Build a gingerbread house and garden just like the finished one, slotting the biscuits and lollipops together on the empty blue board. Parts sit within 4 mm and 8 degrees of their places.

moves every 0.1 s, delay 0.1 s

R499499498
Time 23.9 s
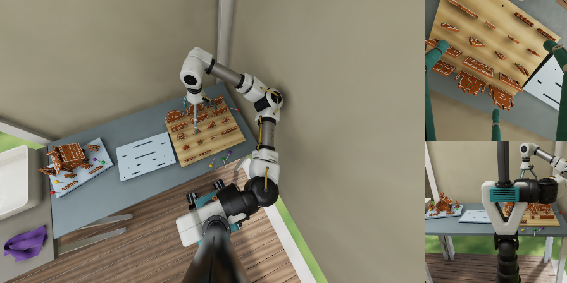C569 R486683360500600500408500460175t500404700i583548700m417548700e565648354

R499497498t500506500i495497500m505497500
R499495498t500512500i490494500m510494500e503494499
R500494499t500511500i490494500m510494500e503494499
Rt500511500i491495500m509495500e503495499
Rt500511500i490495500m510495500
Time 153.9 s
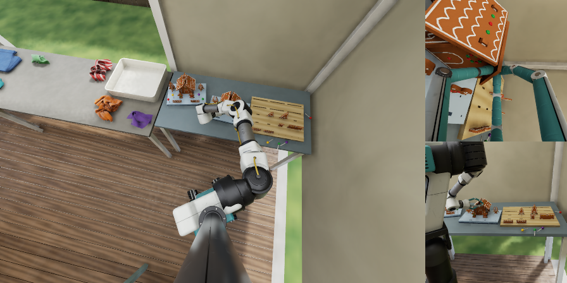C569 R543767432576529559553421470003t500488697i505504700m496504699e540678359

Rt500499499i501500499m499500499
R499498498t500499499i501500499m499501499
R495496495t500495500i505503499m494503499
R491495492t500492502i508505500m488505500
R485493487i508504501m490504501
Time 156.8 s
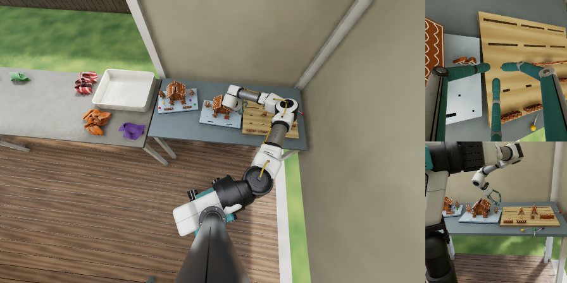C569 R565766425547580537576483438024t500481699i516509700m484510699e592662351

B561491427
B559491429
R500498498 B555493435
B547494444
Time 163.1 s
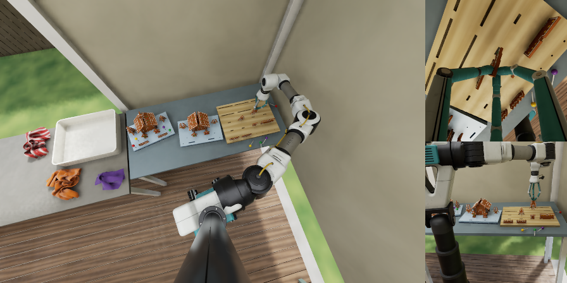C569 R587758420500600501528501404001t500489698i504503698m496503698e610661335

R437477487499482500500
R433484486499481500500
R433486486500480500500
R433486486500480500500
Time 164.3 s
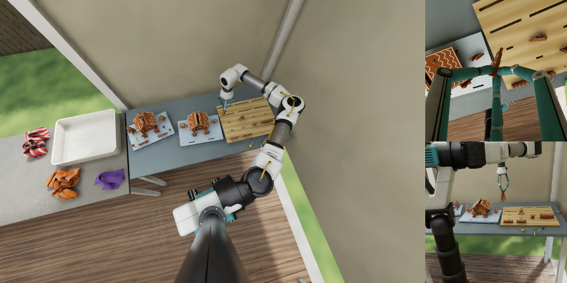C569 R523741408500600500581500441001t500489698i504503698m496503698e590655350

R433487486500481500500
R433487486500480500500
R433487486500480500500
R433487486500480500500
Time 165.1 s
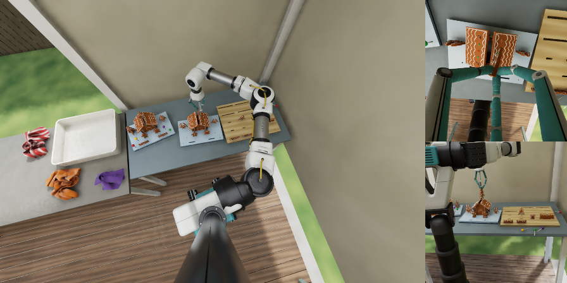C569 R478733399500600500599500484001t500489698i504503698m496503698e558654362

R434491485501480501500e443498502
R436502486501481500500
R442515487501483500500
R458531491500488500500
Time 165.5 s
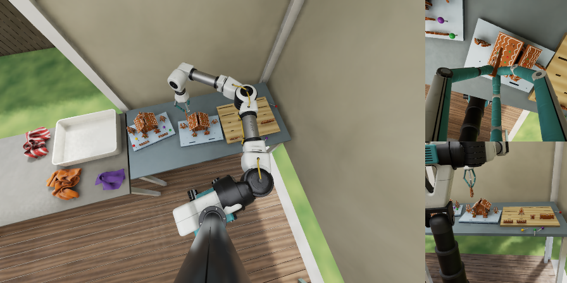C569 R456731396500600500600500507001t500489698i504503698m496503698e539653363

R475539494500493501500
R490536497500497501500
R497527498
R500514499
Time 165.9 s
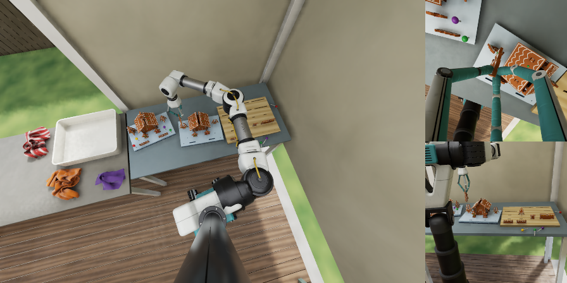C569 R446743394500600500598500518001t500489698i504503698m496503698e529660361

R500506498501500500500
hold
R499499498
hold
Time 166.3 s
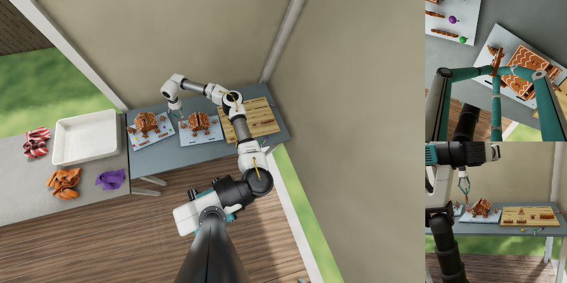C569 R445747394500600500598500518001t500489698i504503698m496503698e528662361

hold
R500501500500499501500
R501504502500498502500
R502507502
R501508501
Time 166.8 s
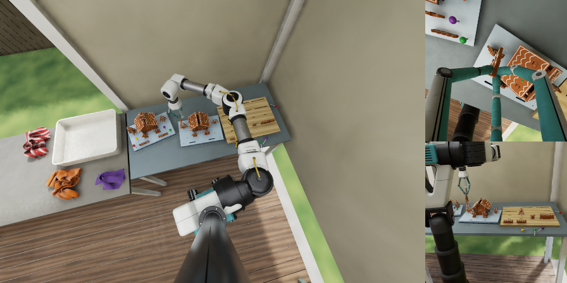C569 R445748394499600500598501519001t500489698i504503698m496503698e528662361

R500512499
R499517499
R499523498
R500525498
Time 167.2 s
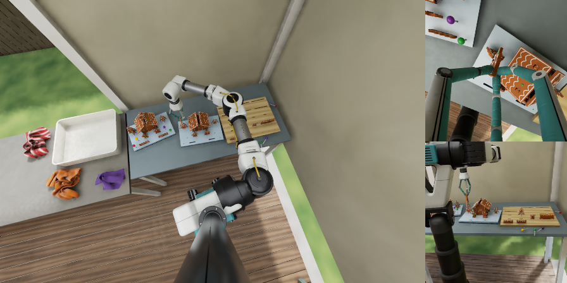C569 R445752395498600500598502520001t500489698i504503698m496503698e528664361

R500523498
R500519499
R499517498
R500516498
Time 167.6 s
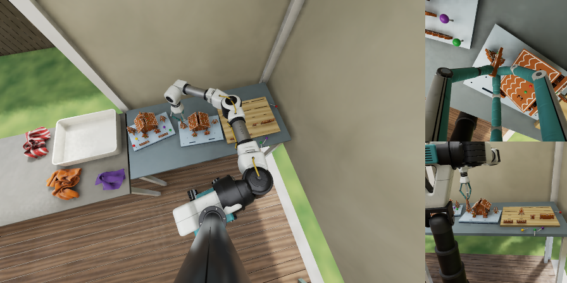C569 R445760395498600500598502520001t500489698i504503698m496503698e527669360

R500517498
R500518499
R500518498
R500515498
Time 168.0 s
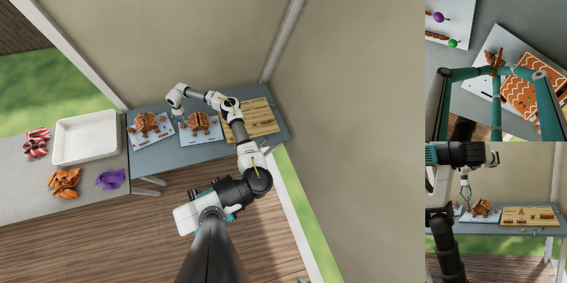C569 R445766395498600500598502520001t500489698i504503698m496503698e526672359

R500509499
R499504499
hold
hold
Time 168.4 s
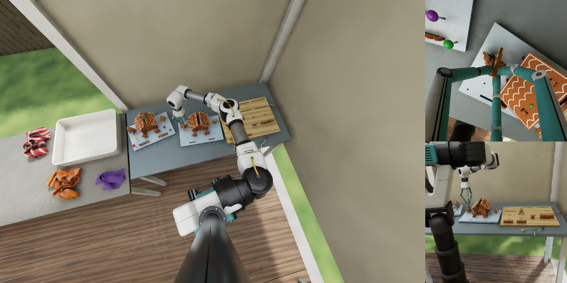C569 R446771395498600500598502520001t500489698i504503698m496503698e526674359

hold
R500499498
hold
hold
R500499498
hold
R500499498
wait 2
R500498498t500509497i489493495m512493495
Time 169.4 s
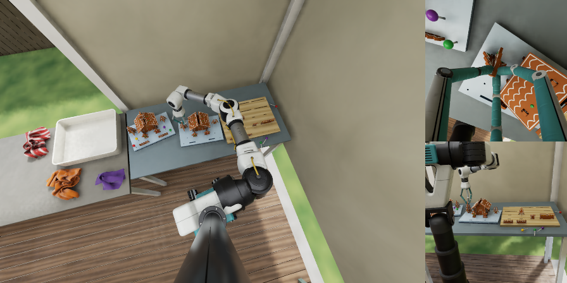C569 R446771394498600500598502520001t500489698i504503698m496503698e526674359

Rt500501500i500500501m500500501
Rt500499500i501500500m499500500
R500498499t500499500i501500500m499500500
Rt500499499i501500499m499500499
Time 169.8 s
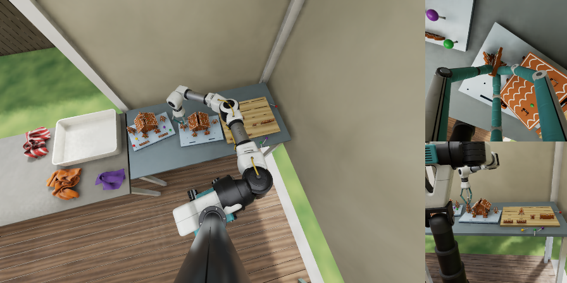C569 R446771394498600500598502520006t500486699i506505699m494505699e526674359

R500497499t500498499i502501499m498501499
R500492498t500490500i511505500m489506500
R500484498t500484501i516508501m484509501
R500475499t500489501i514507501m486507501
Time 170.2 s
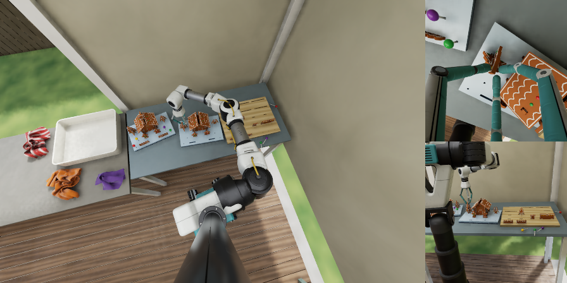C569 R446769394498600500598502520029t500475699i516510699m484510699e527673359

R503469500500501500500t500497501
R515465501500505500500
R530466503500511500500
R548476506500517500500
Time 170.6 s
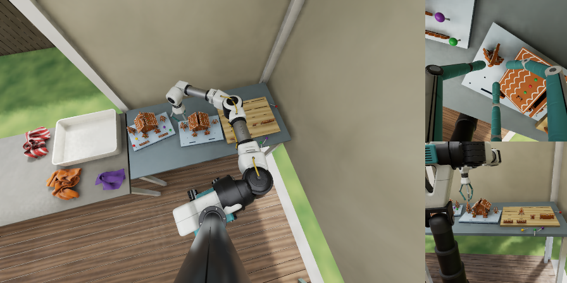C569 R449760395498600500599502517042t500472699i523513699m477514699e530669360

R560490508499522499500
R567501510499524499500
R568505511499525499500
R569507510499525500500
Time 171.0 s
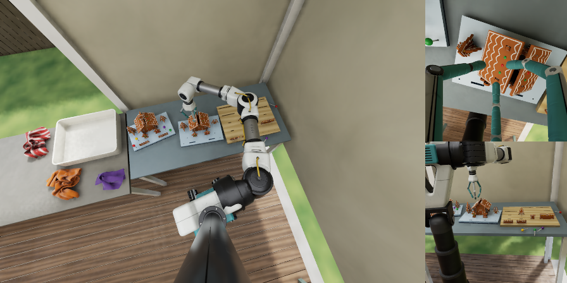C569 R471757399498600500599502488042t500472700i523513699m477514699e552666362

R569506509499526500500
R569507509499526499500
R568506509500525499500e550497488
R568506510500525499500
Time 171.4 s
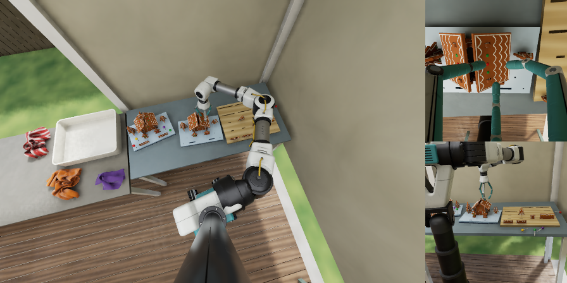C569 R491759402498600500593501463042t500472700i523513699m477514699e566666359

R568506510500525499500
R569506510499525499500
R569506510499525499500
R569506510500526500500
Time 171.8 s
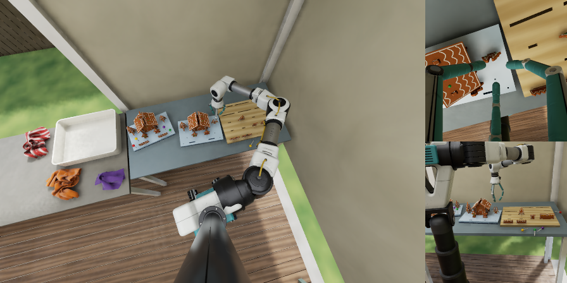C569 R517762406499600500576500435042t500472700i523513699m477514699e585665352

R569506510500526500500
R569506510500526500500
R569506510500525499500
R568506510500525499500
